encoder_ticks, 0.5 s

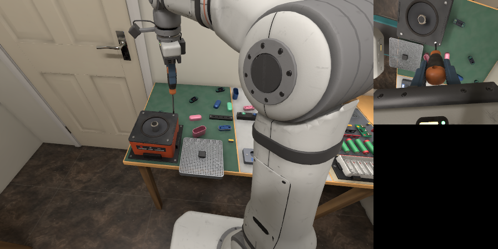R joints -34 13 83 0 84 103, 476 279 274, 0 0 -100, 93 36 0, 31. Torso joints 352. Base. Head 8 48. Camera 2 161 579, 66 9 -74, 14 -99 0
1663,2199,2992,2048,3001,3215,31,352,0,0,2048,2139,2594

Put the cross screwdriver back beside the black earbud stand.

1738,2158,3021,1983,3026,3195,22,352,0,0,2048,2139,2594
